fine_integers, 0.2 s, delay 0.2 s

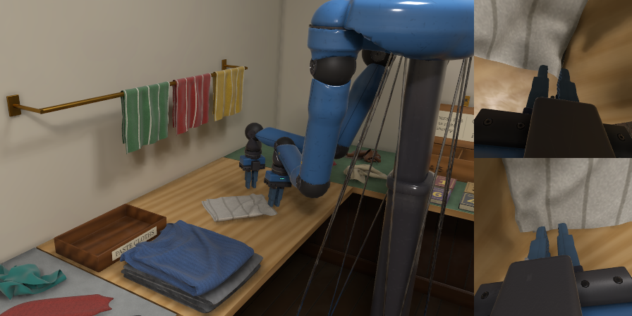R 509 -122 61, 3 3 -100, 61 79 4, 16. L 363 -51 46, 9 11 -99, -60 -79 -14, 16. Base. Camera -337 1344 769, 50 -80 -33, -84 -54 2
50897,-12153,6087,10010,29612,512,1611,36345,-5082,4590,-28493,9558,-741,1593,0,0,0

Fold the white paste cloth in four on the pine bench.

55020,-10197,6972,9724,29753,629,1611,37626,-4706,6793,-28832,9429,-575,1593,-3,5,4
